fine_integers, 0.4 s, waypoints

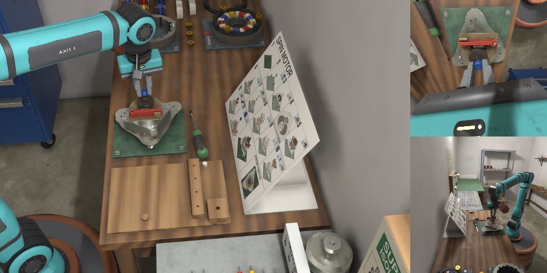R 517 118 954, 1 5 -100, -98 18 0, 18. Camera 233 -841 1801, 30 62 -73, 89 -46 -1
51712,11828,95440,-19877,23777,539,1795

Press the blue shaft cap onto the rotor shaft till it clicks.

51688,11770,95093,-20123,24091,-5,12
